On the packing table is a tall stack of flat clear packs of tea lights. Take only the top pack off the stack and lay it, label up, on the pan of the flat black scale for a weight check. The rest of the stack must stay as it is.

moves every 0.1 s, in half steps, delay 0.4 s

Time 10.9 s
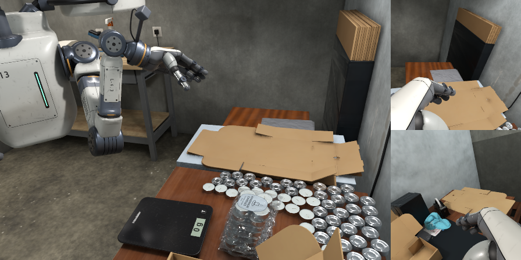C528 R407561343580560498502493400096t515488623i521606624m504606625r487607622l472604602e307566363 L496557431571564472463500407096t515512623i521394624m504394625r487393622l472396602e433591417

hold
Lm500502500
Li498500500m500519499r500511501l500502501
Li496500500m500544485r500542494l502524507
Li495500500m502555462r502563467l506554496
Lm502540457r503550448l507560468
Li498500500m502516470l505537455
Lm501504488l501510465
Lm500501494l500500486
Lm500500495r500499495l500499495
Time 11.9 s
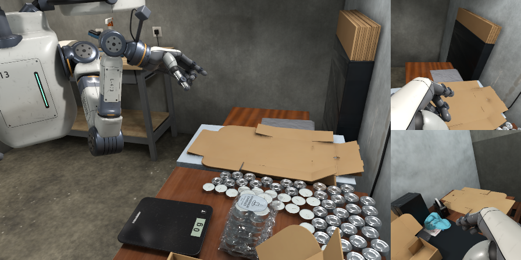C528 R407561343580560497502493400096t515488623i521606624m504606625r487607622l472604602e307566363 L496557431571564472463500407075t515512623i517395624m505448598r488451601l476439605e433591417

Ll501499497
L504496501504500499500r500500498l501500498
L509492504511498496500r500500499l500500499
L515486507520498494500e521508517
L519480508528496492500e530510524
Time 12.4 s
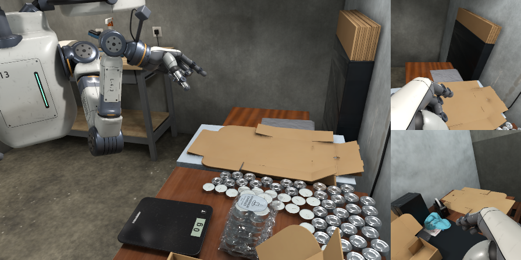C528 R407561343580560498502493400096t515488623i521606624m504606625r487607622l472604602e307566363 L496557431571564472463500407072t515512623i515394624m506456575r490460568l479461561e433591417

L523474509535496489500e537510530
L527470508541494488500e539510537
L531466508548492487500e544508542
L533462509556490485500e549508551
L536458505562488484500e553508562
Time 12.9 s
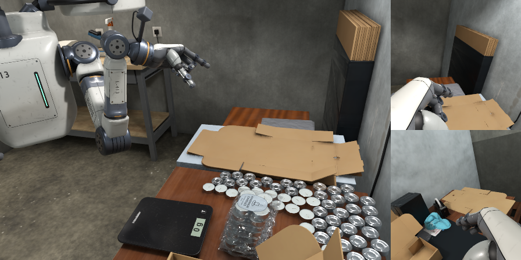C528 R407561343580560498502493400096t515488623i521606624m504606625r487607622l472604602e307566363 L500553433575564485466518408072t515512623i515394624m506456574r490460566l479461560e437592420

L538456502569488482500e553504572
L542458496574488477500e548506583
L546466483576494469500e541506596
L552480466575508464500
L550502453566524469500
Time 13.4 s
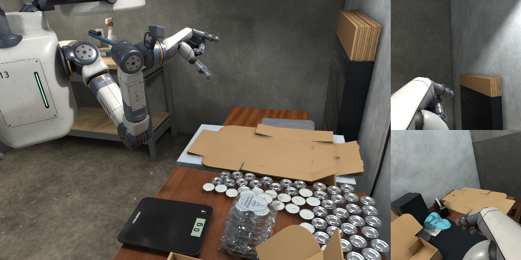C528 R407561343580560498502493400096t515488623i521606624m504606625r487607622l472604602e307566363 L509542436582552523479566428072t515512623i515394624m506456574r490460566l479461560e449594433

L545524442556536475500
L537540438548544483500e502498590
L529556437545548491500e497494583
L523570439541552498500e498486581
L516580444537550508500
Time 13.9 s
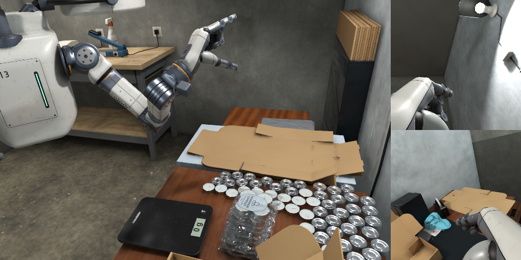C528 R407561343580560498502493400096t515488623i521606624m504606625r487607622l472604602e307565363 L522535428593503537502599486072t515512623i515394624m506456574r490460566l479461560e459595459

L510590449536548514500
L502590460533544517500
L496590469530540521500
L495584476526534522500
L493578484522528521500
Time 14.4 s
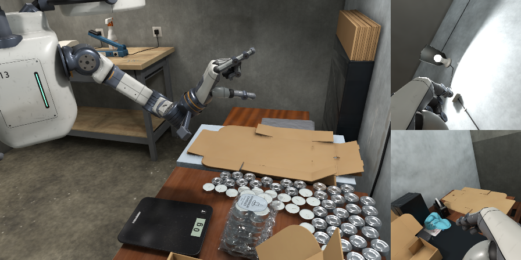C528 R407561343580560498502493400096t515488623i521606624m504606625r487607622l472604602e307566363 L529552409599494491508597524072t515512623i515394624m506456574r490460566l479461560e459592481

L492568490519522518500
L491554494515516515500
L492540498512512513500
L496524499509508508500
L498512500
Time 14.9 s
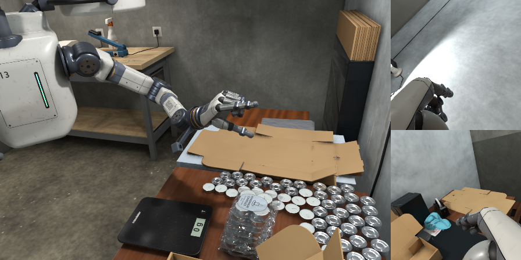C528 R407561343580560498502493400096t515488623i521606624m504606625r487607622l472604602e307566363 L527578401589520459502588547072t515512623i515394624m506456574r490460566l479461560e460584495

hold
hold
hold
L498500498500502500500
L492498488502506498500
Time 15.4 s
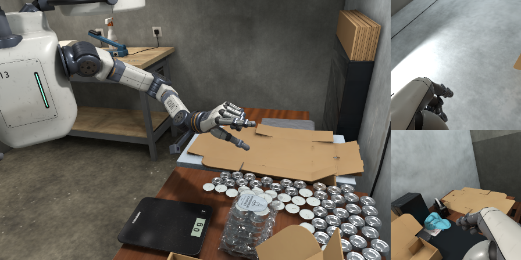C528 R407561343580560498502493400096t515488623i521606624m504606625r487607622l472604602e307566363 L526584400585528455499585553072t515512623i515394624m506456574r490460566l479461560e460582497

L485498474507512497500e501504494
L474498460511520494500e500508490
L463500450516528491500e503508486
L457506442523532488500e506506483
L451512439529534488500e508506479
L451520443535534487500e508506479
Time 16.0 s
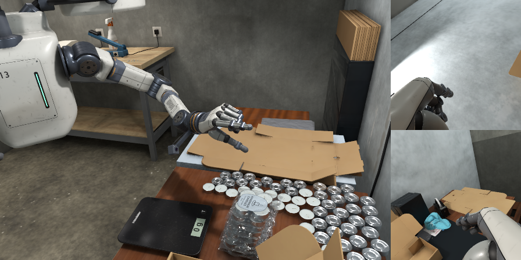C528 R407561343580560498502493400096t515488623i521606624m504606625r487607622l472604602e307566363 L524584396582529451504583556072t515512623i515394624m506456574r490460566l479461560e461582496

L455530450542532486500
L465536460546526487500e513502474
L477540473548518485500e510506473
L491540486548510487500e510502473
L502536498546504487500e511496476
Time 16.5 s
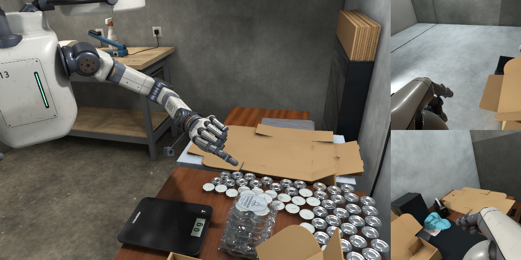C528 R407561343580560498502493400096t515488623i521606624m504606625r487607622l472604602e307566363 L511588381569536437531563571072t515512623i515394624m506456574r490460566l479461560e462584491

L513532507541500488500e511498478
L520526512537496489500e508500479
L521518515531492490500
L518510514524492493500
L512504511515494497500
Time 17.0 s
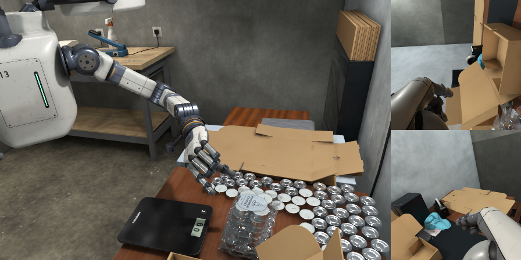C528 R407561343580560498502493400096t515488623i521606624m504606625r487607622l472604602e307565363 L508599376569552449545523586072t515512623i515394624m506456574r490460566l479461560e465585484

L507502506506496499500
hold
hold
hold
L525508489500502500500
